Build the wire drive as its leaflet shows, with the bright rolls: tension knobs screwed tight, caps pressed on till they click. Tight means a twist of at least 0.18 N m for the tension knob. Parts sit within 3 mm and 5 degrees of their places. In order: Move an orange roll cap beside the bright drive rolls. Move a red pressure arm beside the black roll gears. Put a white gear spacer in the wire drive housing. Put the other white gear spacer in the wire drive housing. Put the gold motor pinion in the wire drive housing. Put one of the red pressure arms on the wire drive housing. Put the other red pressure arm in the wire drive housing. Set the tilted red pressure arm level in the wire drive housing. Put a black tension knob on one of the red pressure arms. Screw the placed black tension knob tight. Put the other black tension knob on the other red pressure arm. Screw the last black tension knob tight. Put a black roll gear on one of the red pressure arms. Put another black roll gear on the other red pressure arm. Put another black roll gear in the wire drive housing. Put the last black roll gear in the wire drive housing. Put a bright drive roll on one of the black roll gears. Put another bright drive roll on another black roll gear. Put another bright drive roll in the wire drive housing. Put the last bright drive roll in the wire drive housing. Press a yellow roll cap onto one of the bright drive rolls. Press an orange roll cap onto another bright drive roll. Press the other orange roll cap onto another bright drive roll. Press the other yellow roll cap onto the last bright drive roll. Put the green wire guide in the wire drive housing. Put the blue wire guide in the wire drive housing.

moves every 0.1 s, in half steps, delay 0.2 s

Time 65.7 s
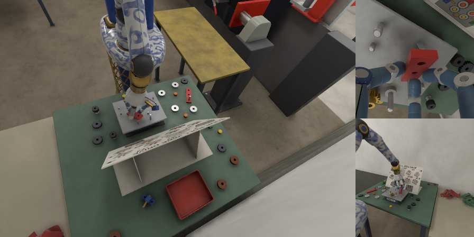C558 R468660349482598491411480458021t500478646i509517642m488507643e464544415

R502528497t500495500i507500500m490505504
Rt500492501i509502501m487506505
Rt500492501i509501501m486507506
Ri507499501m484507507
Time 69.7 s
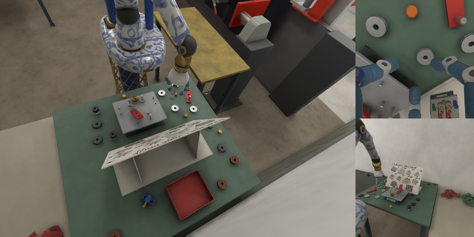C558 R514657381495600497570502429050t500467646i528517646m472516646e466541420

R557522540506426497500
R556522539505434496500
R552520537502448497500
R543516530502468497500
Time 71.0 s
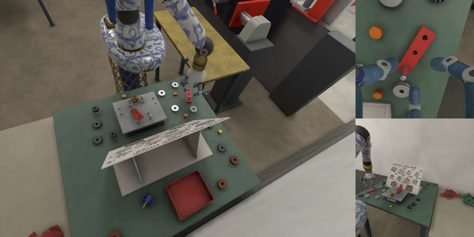C558 R536666396500600500600500499050t500467646i528517646m472516646e476550413

R501532505
R500536504501502498500
R501534503e511516485
R499528502t500502500i498498500m502499500e510514487
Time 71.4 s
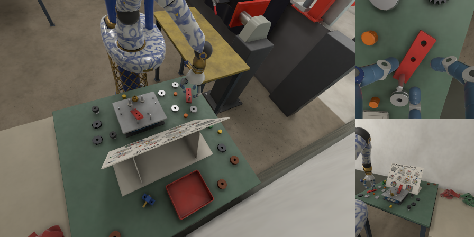C558 R536672397500600500600500498050t500467646i528517646m472516646e479553411

R500518500t500504500i496497500m504498500e507510492
R500512500e505508496
R500506500t500504500i496498500m504498500e503504499
Rt500504500i496498500m503498500e502500501
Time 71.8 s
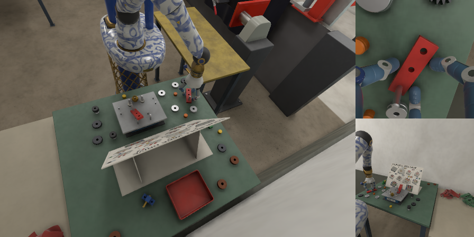C558 R536678398500600501600500497046t500469646i527515646m474515646e480555409

Rt500504500
Rt500502499i497498499m503498499
Rt500506498i492495497m508495497
Rt500508497i489493495m511493495
Rt500508497i491494496
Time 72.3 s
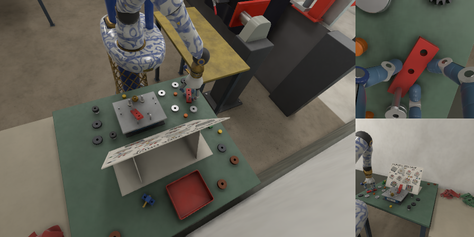C558 R536678398500600501600500497038t500472646i523514646m477514647e481555409

Rt500511497i494494498m507493497
Rt500510497i497494499m504493498
R500490500i497493498m503493498
R497478498498502499500m503492498
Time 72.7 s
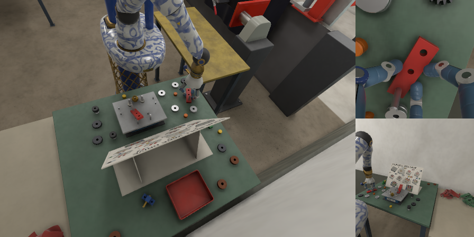C558 R536678398500600501600500497029t500473646i517512644m484512644e481555409

R485464489498510499500
R474456480500522500500t500511496i498492498m502492498
R464460474500542500500t500510496i494495497m507494496
R460466470500558500500
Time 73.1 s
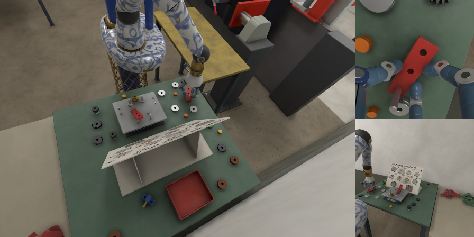C558 R535674397501600500600499494029t500472646i517512644m484512645e478553410

R458468469500566500500
R456470465501572498500i496494497m504494497
R453472466501574498500
R451474465500572500500e475484515
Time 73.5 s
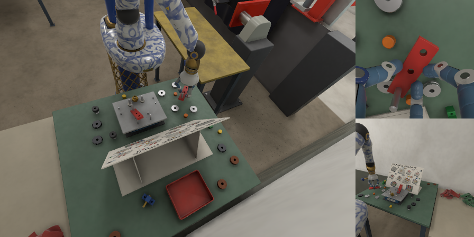C558 R525665390500600500587499450028t500473646i515512644m486512644e471545416

R454474464500572500500
R452474463500572500500
R451476465500572500500
R451478465500572500500
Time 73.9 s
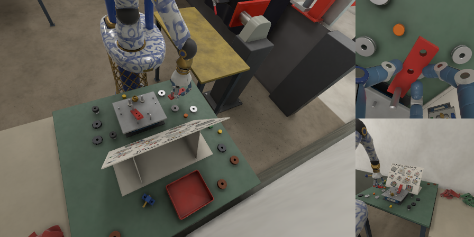C558 R515660382501600500548500412027t500473646i515512643m486512644e466541420

R452478463500574500500
R452480463500574500500
R452480463500572500500
R450482462500572500500
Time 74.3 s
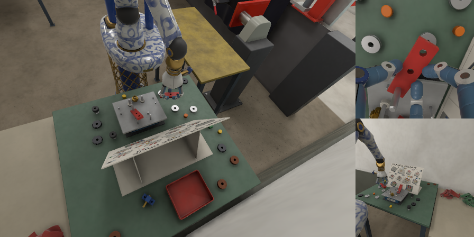C558 R506656375500600500501500400027t500473646i515512643m486512644e464540422

R450484462500572500500
R452486463498570499500
R451488465498570499500
R453490466500566500500
